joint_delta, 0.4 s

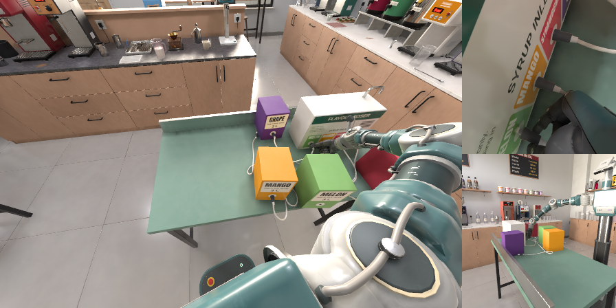R joints 73 80 -126 53 -22 31 -123, 432 -656 52, 64 50 -58, -12 -68 -72, 5, tips 14 33 125, 16 61 126, 7 45 63, -10 43 56, -22 42 51. Torso joints 837. Base. Camera 120 -38 690, 56 -24 -80, -40 -92 0

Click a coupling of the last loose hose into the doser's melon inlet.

R519500485493454540521505t499496499i499503499m500500500r499499500l501499501 B500500500
